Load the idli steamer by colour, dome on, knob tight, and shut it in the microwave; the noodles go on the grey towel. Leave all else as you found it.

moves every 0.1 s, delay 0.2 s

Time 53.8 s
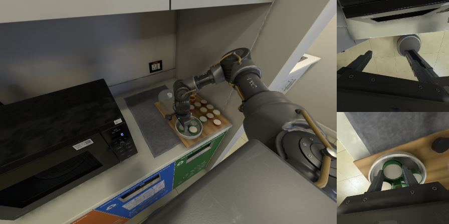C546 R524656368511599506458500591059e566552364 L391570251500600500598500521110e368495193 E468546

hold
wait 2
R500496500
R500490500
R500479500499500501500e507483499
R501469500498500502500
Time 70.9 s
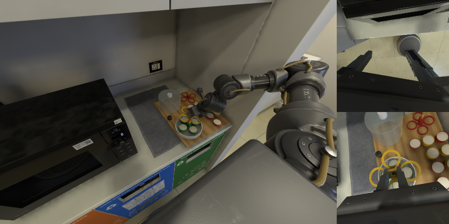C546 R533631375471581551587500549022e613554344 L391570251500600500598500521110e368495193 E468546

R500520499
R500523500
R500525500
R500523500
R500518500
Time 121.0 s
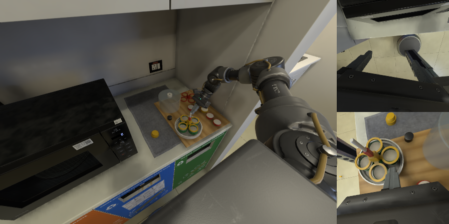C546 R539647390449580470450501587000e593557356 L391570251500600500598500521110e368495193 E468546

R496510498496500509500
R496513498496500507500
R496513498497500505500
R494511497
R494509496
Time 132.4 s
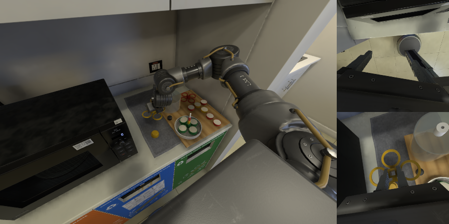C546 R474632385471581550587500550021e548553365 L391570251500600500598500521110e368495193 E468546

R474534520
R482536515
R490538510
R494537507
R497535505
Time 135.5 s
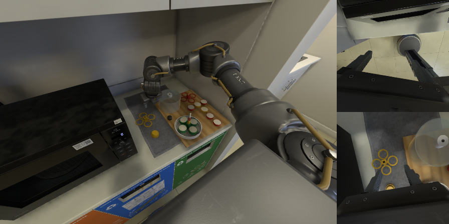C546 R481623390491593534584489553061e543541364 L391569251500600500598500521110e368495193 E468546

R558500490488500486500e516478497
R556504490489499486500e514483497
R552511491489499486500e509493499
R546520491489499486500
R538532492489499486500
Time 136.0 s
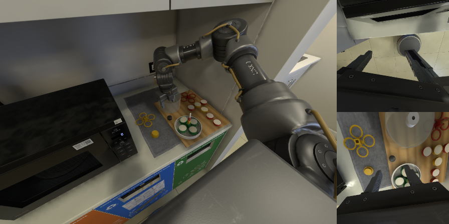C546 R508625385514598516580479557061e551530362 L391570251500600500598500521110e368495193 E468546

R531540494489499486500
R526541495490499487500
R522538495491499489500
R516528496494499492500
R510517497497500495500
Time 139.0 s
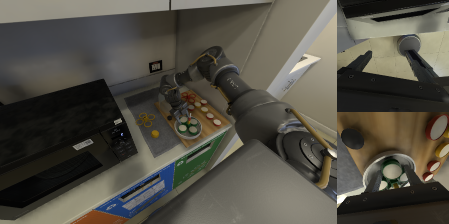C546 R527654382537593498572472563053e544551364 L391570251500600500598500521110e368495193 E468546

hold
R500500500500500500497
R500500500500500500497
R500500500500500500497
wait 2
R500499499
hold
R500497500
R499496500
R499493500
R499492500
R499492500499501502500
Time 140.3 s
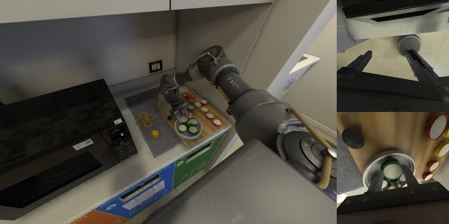C546 R527653382537593498572472563051e544550364 L391570251500600500598500521110e368495193 E468546

R499493499499501504500
R500495500498502507500
R501497500498503510500
R501498501498504512500e530494500
R501498500498504513500
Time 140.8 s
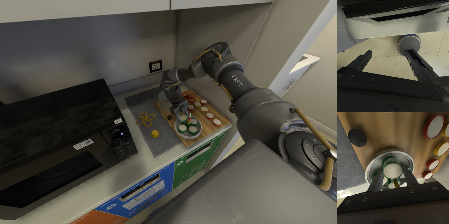C546 R527650382530595495575479562051e551548365 L391570251500600500598500521110e368495193 E468546

R500499500498503512500
R500499500498502510500
R500499500498502507500
R500499500499502505500
hold
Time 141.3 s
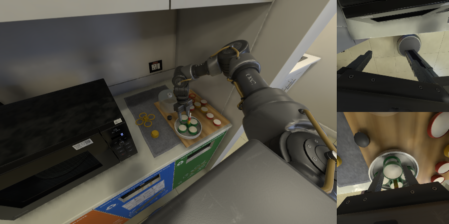C546 R527649382511599491581497558051e565546364 L391570251500600500598500521110e368495193 E468546

R500500500500500501500
hold
hold
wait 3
R501503499
R501506499
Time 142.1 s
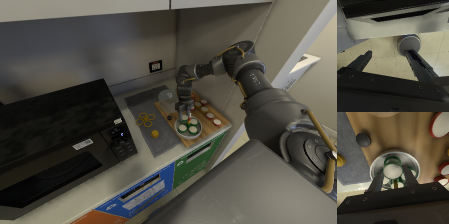C546 R527649382507599490582500557051e566547364 L391570251500600500598500521110e368495193 E468546

R501509499
R500510500
R500510500
R500508500
R500506500
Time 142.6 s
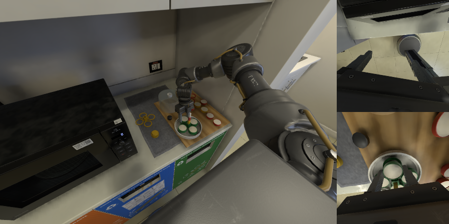C546 R527653382507599490582500557051e566549364 L391570251500600500598500521110e368495193 E468546

R500504499
R500502499
R500501500
hold
R500501500
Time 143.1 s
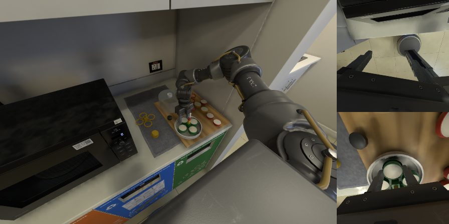C546 R527655382507599490582500557051e565551364 L391570251500600500598500521110e368495193 E468546

hold
hold
hold
R500500500500500500511
hold
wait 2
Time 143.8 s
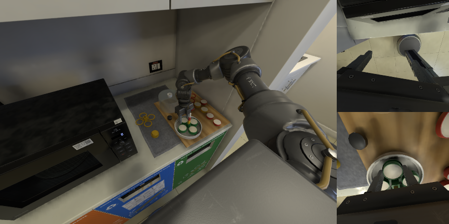C546 R527656382507599490582500557052e565551364 L391570251500600500598500521110e368495193 E468546

hold
hold
R500496500
R499490500500500500476
R495481502502500502500
R489475504505501503500
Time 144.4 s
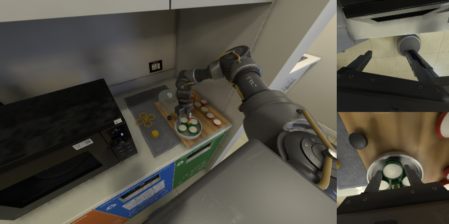C546 R527653382507599490582500557056e566550364 L391570251500600500598500521110e368495193 E468546

R478474505508501505500
R468480504511501507500
R458492504513502508500
R451504505513502509500e480505503
R447512507513502509500e474509503
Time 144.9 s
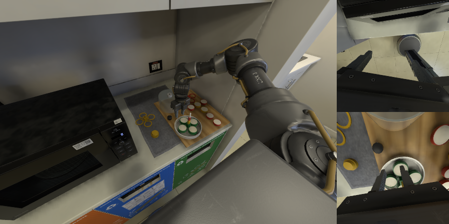C546 R514644385498600506583499556038e566545364 L391570251500600500598500521110e368495193 E468546

R444515509514502509500
R445517509515502509500
R443514510515501510500
R446515510514501510500
R447514509514502509500
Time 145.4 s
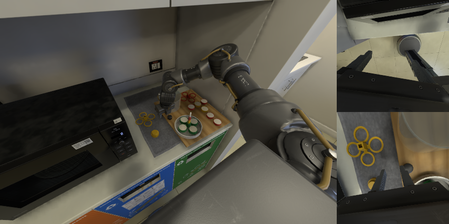C546 R484651389481593532585499553038e550551365 L391569251500600500598500521110e369494193 E468546

R449514509514502509500
R455512508512501508500
R468509506509501506500
R480505504506501504500
R492502502
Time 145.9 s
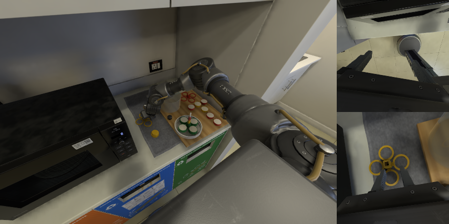C546 R463656393472583549586500550038e535562362 L391569251500600500598500521110e369494193 E468546

R498500501
hold
hold
hold
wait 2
R500502501
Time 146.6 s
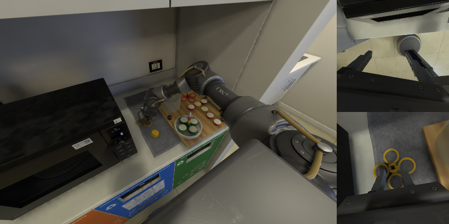C546 R461657393471581551587500550038e533564362 L391569251500600500598500521110e369494193 E468546

R499505502
R497509504500499500500
R496512506
R496514507
R496514507
R497511505
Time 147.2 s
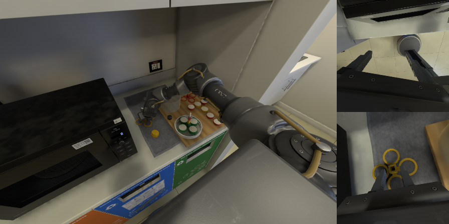C546 R459662396470581550586500551038e531567361 L391569251500600500598500521110e368494193 E468546

R498506504501499500500
R499502502
R500501501500500500500
R500500500
R500500500500500500462
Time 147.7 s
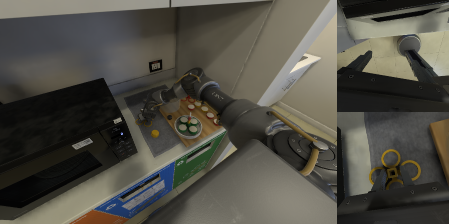C546 R458665397470581551586500551038e529570360 L391569251500600500598500521110e368494193 E468546

hold
hold
hold
hold
hold
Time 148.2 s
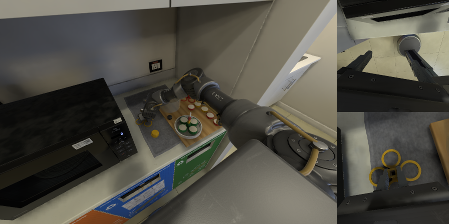C546 R458665397470581551586500551022e529570360 L391569251500600500598500521110e368494193 E468546

R500496500
R500491500
R501482500
R501474499
R502464497
R505457494
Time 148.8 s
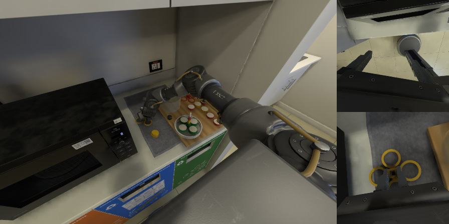C546 R458659397470581551586500551022e531565361 L391569251500600500598500521110e368494193 E468546

R510453492e514464506
R514453488
R522458484
R529463480
R537470477
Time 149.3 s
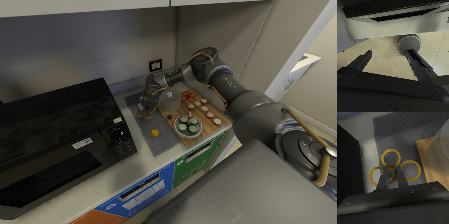C546 R464636392470581551586500551022e540549364 L391569251500600500598500521110e369494193 E468546

R541474476
R544478475
R546480476e536481497
R548485480e541483495
R550490485e547492494
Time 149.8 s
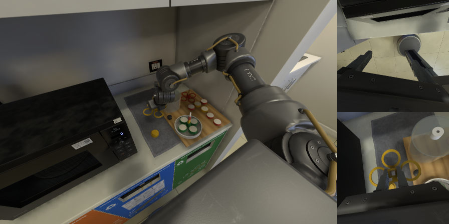C546 R485622380470580551586500551022e558539364 L391568251500600500598500521110e368494193 E468546

R553496490e556502491
R556500494e564507486
R558503497500499500500
R555503497
R551503497
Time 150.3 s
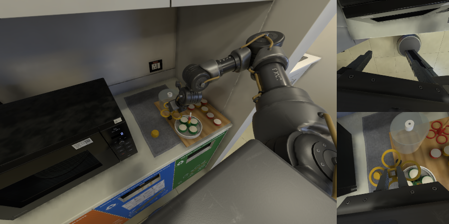C546 R512620375470581551586500552022e588540357 L391569251500600500598500521110e369494193 E468546

R544502497
R532502498
R520501499500499500500
R509501500
hold
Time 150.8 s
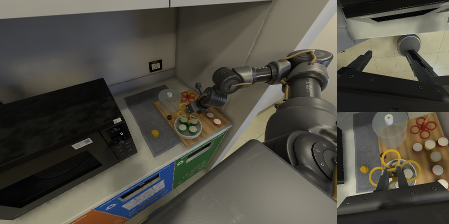C546 R531621374469581551585500553022e612547344 L391569251500600500598500521110e368494193 E468546

hold
hold
hold
hold
hold
R500500500500501500500
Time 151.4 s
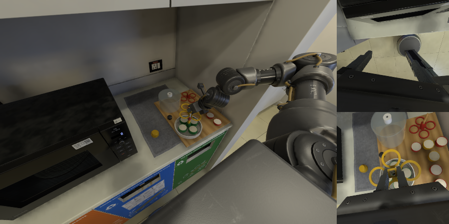C546 R532621374469581550585500553022e614547343 L391569251500600500598500521110e368494193 E468546

R500502500
R500507499500502499500
R501512499
R500517500500501500500
R500520500
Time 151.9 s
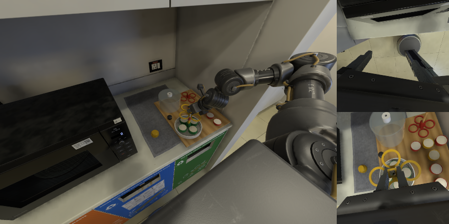C546 R532624374471581551586499551022e612548344 L391569251500600500598500521110e368494193 E468546

R500519499
R501516499
R500515500e500505501
R500516500e499504501
R500519500
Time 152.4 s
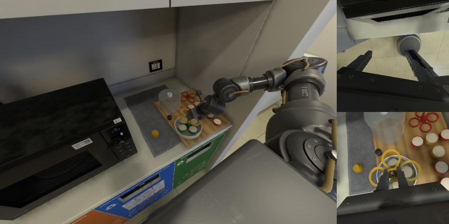C546 R532634374470581551586500551022e612552345 L391569251500600500598500521110e368494193 E468546

R500521500
R500521499
R501518500
R500514499
R500509499
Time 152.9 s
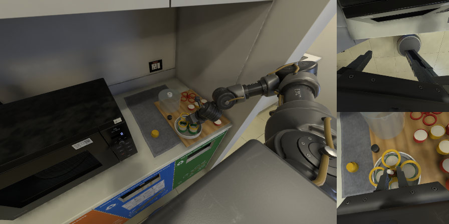C546 R532643374470581551586499551022e611556345 L391569251500600500598500521110e368494193 E468546

R500505500
R500503500
hold
hold
hold
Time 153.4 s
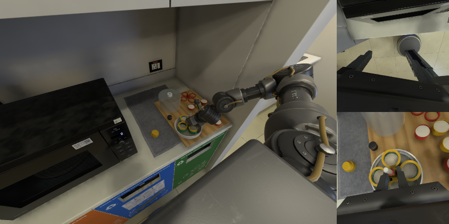C546 R532646374470581551586500551022e610558346 L391569251500600500598500521110e368494193 E468546

R500500500500501500516
hold
R500500500500500500500
hold
hold
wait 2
